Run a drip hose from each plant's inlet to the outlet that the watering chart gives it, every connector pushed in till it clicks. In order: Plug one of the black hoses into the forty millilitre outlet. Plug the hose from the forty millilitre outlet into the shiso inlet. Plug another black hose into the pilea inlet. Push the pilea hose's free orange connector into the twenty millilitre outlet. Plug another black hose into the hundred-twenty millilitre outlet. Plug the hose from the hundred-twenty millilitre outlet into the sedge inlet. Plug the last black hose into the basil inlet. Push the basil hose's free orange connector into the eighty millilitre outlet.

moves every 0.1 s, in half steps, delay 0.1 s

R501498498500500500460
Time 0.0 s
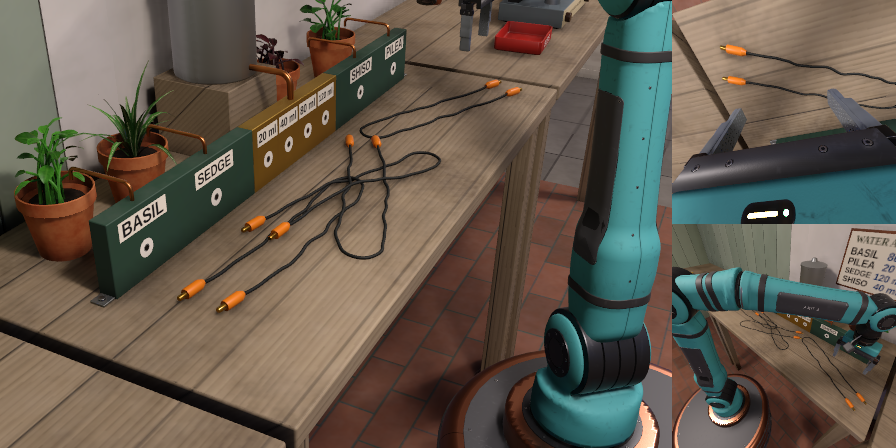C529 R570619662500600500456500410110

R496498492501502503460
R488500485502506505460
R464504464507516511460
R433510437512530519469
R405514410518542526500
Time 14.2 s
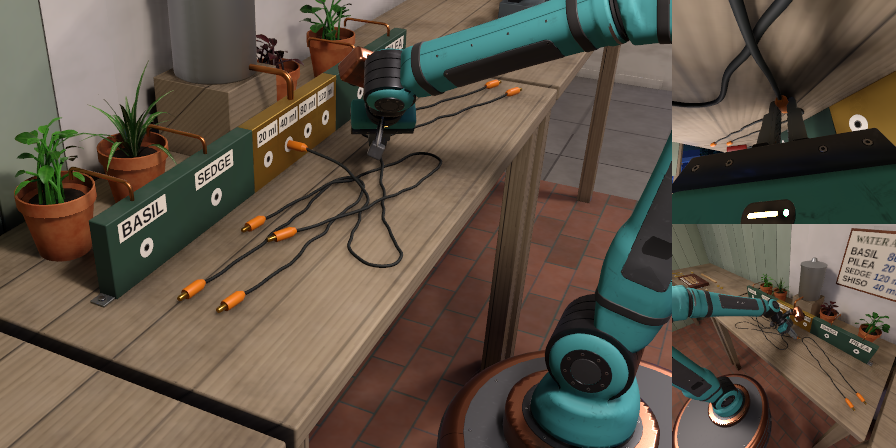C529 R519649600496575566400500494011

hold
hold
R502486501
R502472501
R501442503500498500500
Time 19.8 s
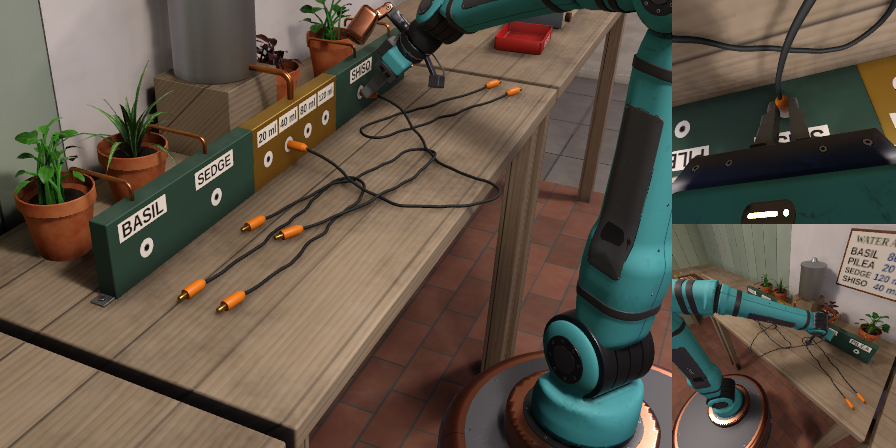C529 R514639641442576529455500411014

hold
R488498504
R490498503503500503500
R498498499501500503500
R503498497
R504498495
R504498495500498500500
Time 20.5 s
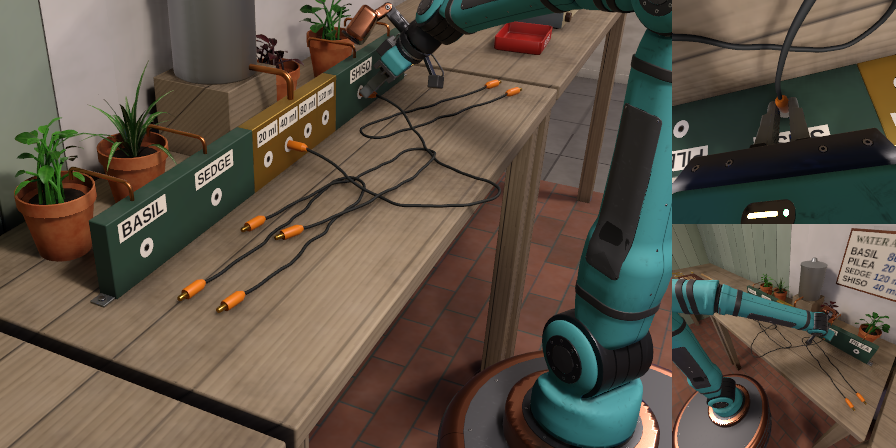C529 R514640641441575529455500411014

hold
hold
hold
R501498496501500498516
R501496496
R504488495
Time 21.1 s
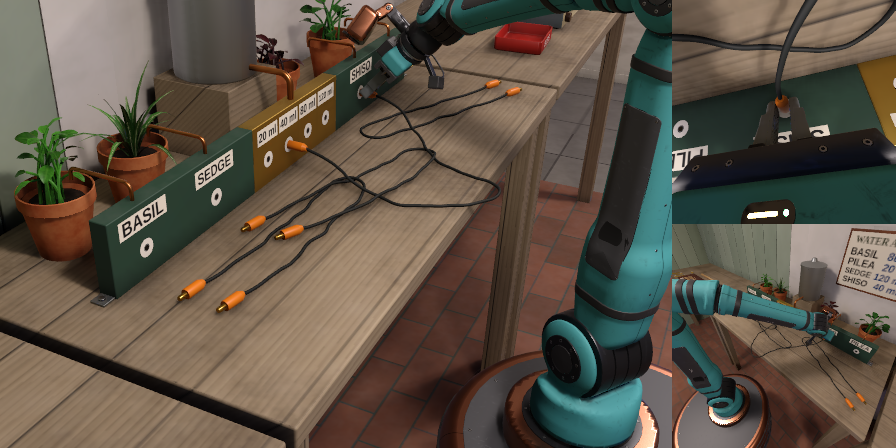C529 R514640641441575529456500410027

R513480494
R529464491500504500500
R546452491499510502500
R564454506499528502500
R575468527501544503500
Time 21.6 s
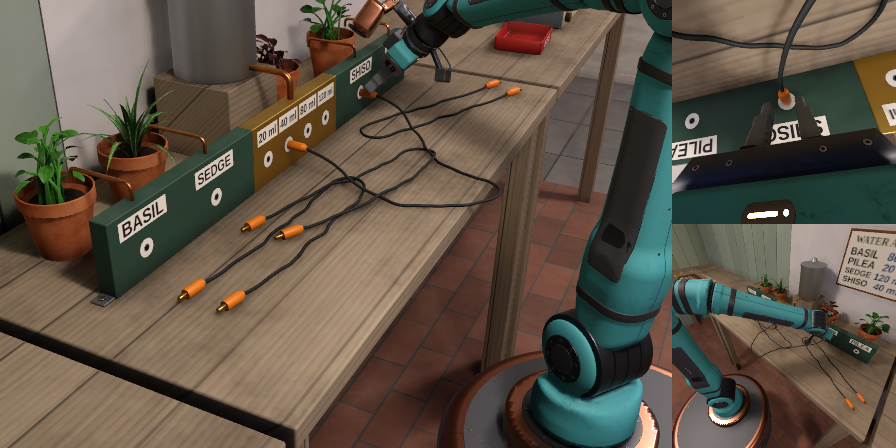C529 R518635640442575531453500412030

R584488550502562501500
R587496559502570501500
R586500561502574501500
R585502559504572501500
R581502557504568499500
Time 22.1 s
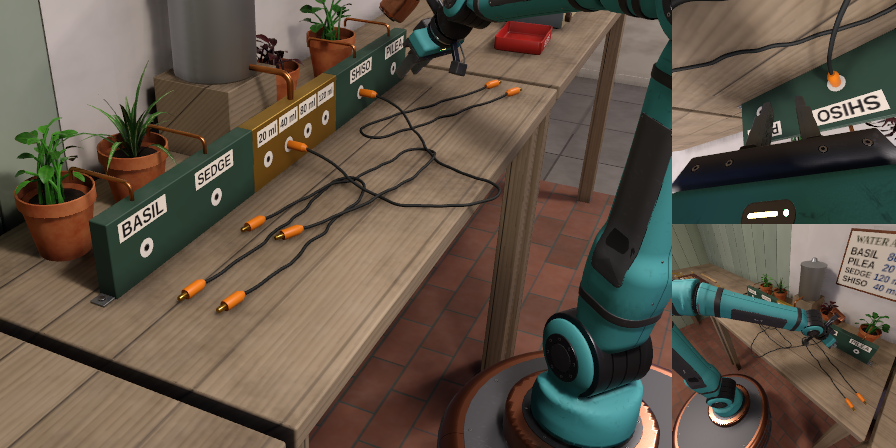C529 R536631650460575553420499440030

R582502555504568499500
R583502558504568499500
R585502559504572499500
R589502560504574499500
R591502561503576497500
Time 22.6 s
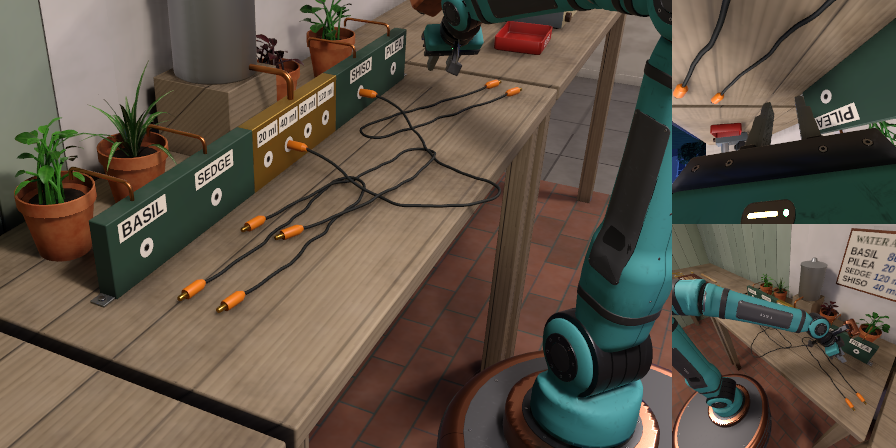C529 R555632663492573568401499489030

R593502561503576497500
R593500561503578497500
R591502561503576497500
R586502557503572497500
R573502546503562497500
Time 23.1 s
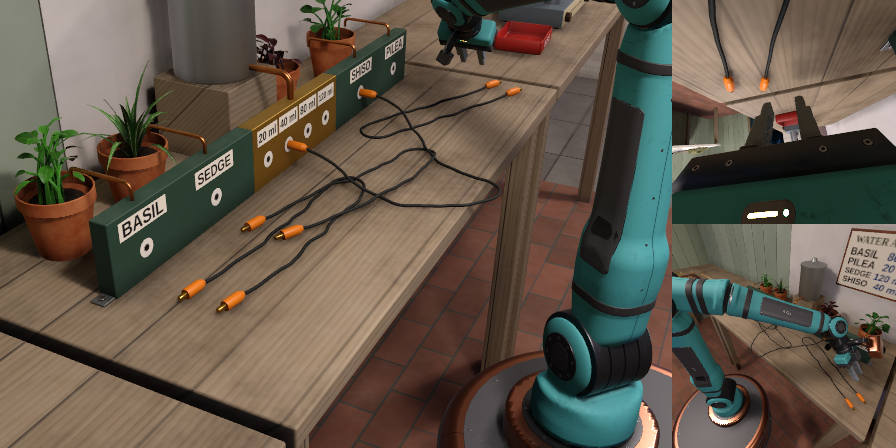C529 R575633677532572562411500546030

R551500529503544497500
R531498515501526496500
hold
R504496501
hold
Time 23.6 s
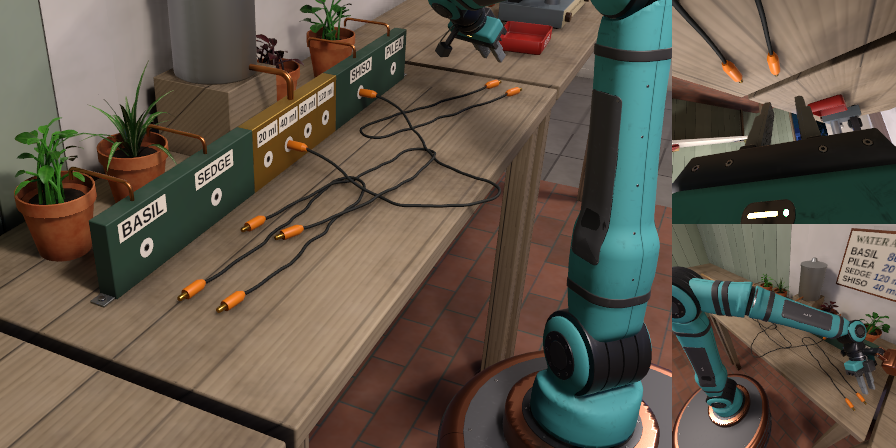C529 R586633684551571549430500572030

hold
hold
R501508496500506500500
R503522492500510500500
R503550492500512500500
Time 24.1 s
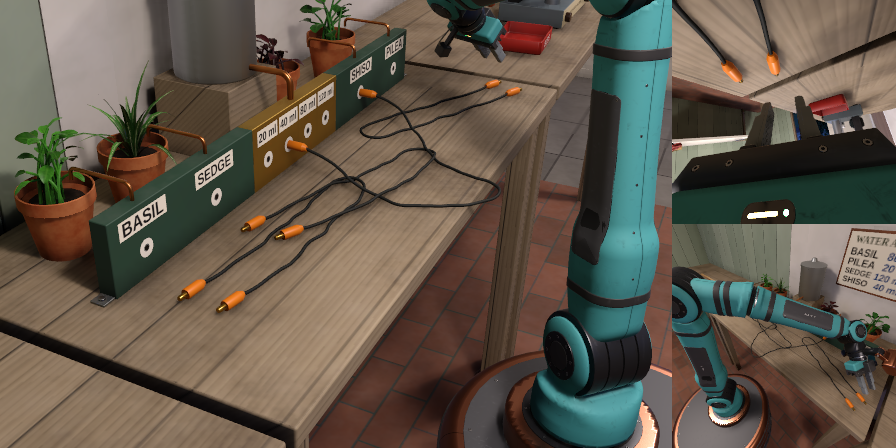C529 R586634684552571548431500573030

R503568492500512500500
R502568494
R500554494
R501530496
R501514496
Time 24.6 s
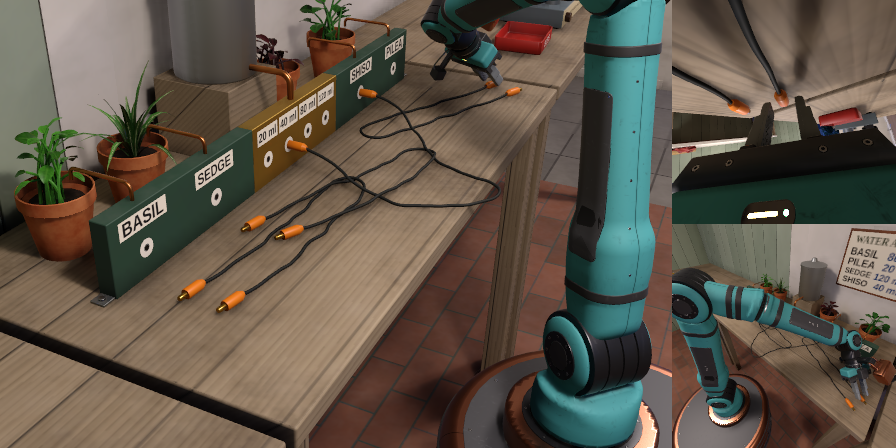C529 R586647683555571545436500577030

hold
R501498498
R501498498500502500470
hold
hold
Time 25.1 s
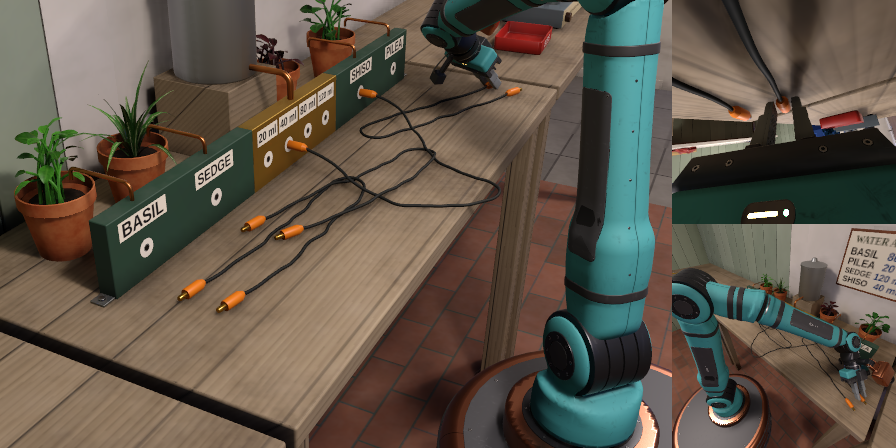C529 R586649683555571545437501577015

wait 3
R501486498
R499470497
R499438497502496501500
R495414496502492501500
R485414495502478501500
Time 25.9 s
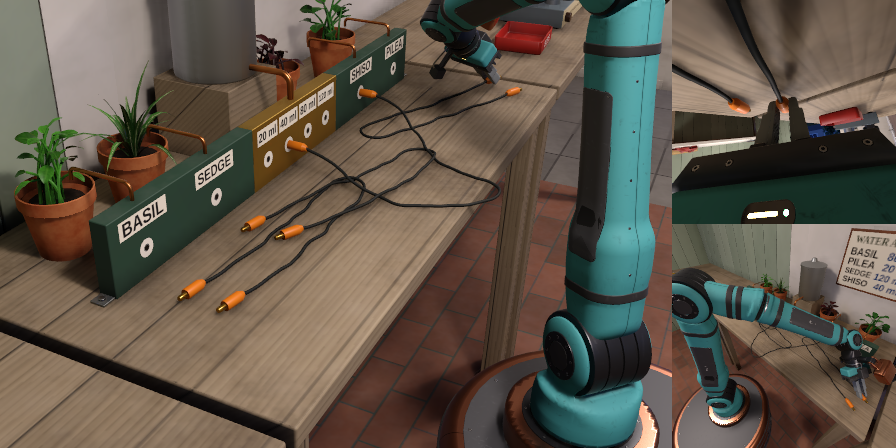C529 R586645683555571545436500577014

R470432494500462500500
R458462493500444500500
R452480491500434500500
R448492490502428501500
R447494489501426503500
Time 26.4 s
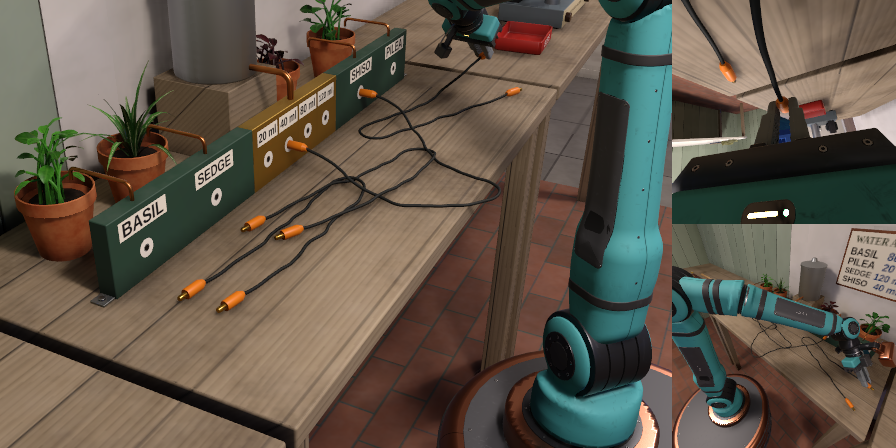C529 R579632682539571559416501554014

R445494488501428503500
R445496488499430502500
R448496490499436502500
R457496491499442502500
R461496490499446502500
